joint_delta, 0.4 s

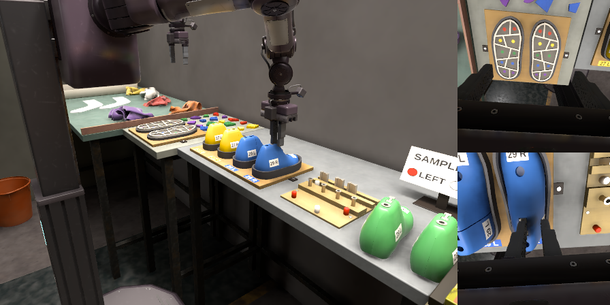R joints 101 49 -122 98 -65 3 -43, 484 -270 122, 1 0 -100, 2 -100 0, 19. L joints 143 51 -143 98 -79 29 125, 481 359 329, 0 0 -100, 0 -100 0, 110. Torso joints 872. Base. Camera -178 -926 430, 55 76 -35, 81 -59 0

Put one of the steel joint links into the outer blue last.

R508502504501483508508501 L500500500499500501499500 B500500500
